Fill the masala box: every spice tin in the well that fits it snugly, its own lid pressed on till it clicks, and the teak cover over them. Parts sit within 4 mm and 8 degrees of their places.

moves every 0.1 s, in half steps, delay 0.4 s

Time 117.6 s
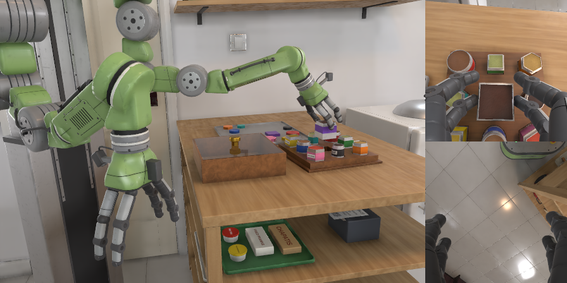C516 R461573376500600500548500588126t518426647i518574647m482574647r482426647e405535423 L588562523556582514523500403044t518530646i518470647m482469647r482531647e477523520

L499514502m500508499
L498530504
L498542504r500492498
L499540502
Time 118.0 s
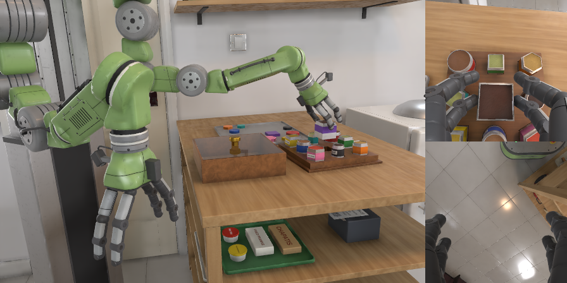C516 R461573376500600500548500588126t518426647i518574647m482574647r482426647e405535423 L588562523556582514523500403044t518530646i518470647m482469647r482531647e477523520

L498532499
L496520498m500509498
L496514498r500492498
L497512501t500503500i500497500m500506498r500495498
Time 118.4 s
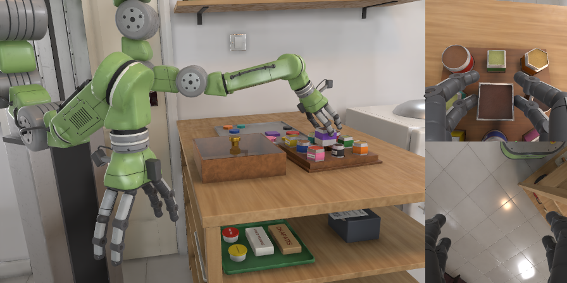C516 R461573376500600500548500588126t518426647i518574647m482574647r482426647e405535423 L589569523556582514523500403044t518530646i518470647m482469647r482531647e477523520

L497512501t500509500i500491500m500499499r500501499
Lt500509500i500490500m500496499r500504500
Lm500495500r500505500
Lm500494500r500506500
